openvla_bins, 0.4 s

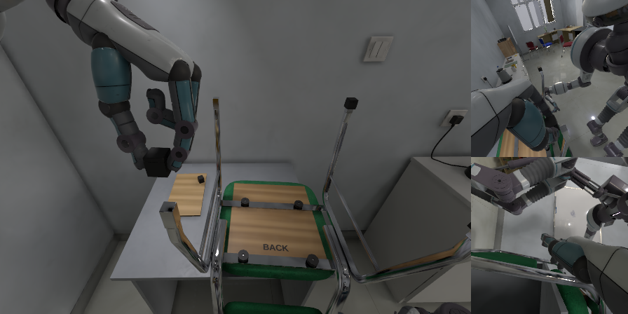R 320 448 580, -69 -6 72, -72 8 -69, 0, tips 83 118 98, 33 101 130, 7 105 137. L -93 -4 245, -2 94 35, -100 -4 5, 8, tips 25 -38 153, 27 -77 155, 9 -56 78. Base. Head 0 35. Camera 1398, 0 -81 -58

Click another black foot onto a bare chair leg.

128 128 128 128 128 128 0 128 128 128 128 128 128 128 128 128 128 132 127 128 128 128 0 128 128 128 128 128 128 128 128 128 128 128 128 128 128
